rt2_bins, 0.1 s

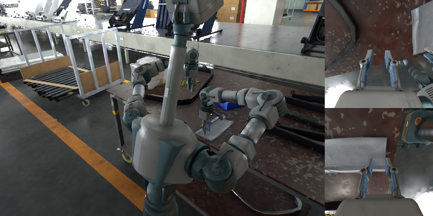R 420 71 839, 0 -1 -100, -100 -6 0, 32. L 566 302 973, 0 0 -100, -34 -94 0, 32. Base. Camera -382 -488 1522, 58 66 -49, 73 -68 -5

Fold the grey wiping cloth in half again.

0 128 128 122 128 128 128 171 128 128 128 128 128 128 170 128 128 128
